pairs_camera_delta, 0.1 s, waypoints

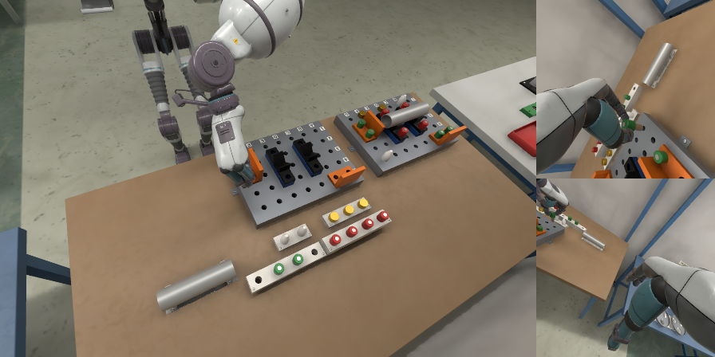R -605 -214 492, -8 52 85, 38 80 -46, 119, tips 21 -14 152, 30 130 154, 6 130 155. L -51 -8 599, 31 50 81, -13 -82 55, 8, tips 21 -36 153, 24 -75 155, 9 -55 79. Base. Camera 674, 9 -52 -85

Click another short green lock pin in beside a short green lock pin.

R: position x=+0 y=+0 z=+0 rotation rx=+0.1 ry=-0.1 rz=+0.1 thumb thumb_x=+0 thumb_y=+0 thumb_z=+0 | L: position x=-12 y=-58 z=+43 rotation rx=+1.0 ry=-0.4 rz=-0.1 grip=-8 thumb thumb_x=+3 thumb_y=-20 thumb_z=-6 index index_x=+4 index_y=+19 index_z=-7 middle middle_x=+0 middle_y=+0 middle_z=+0 | base forward=+0 left=+0 turn_left=+0.0
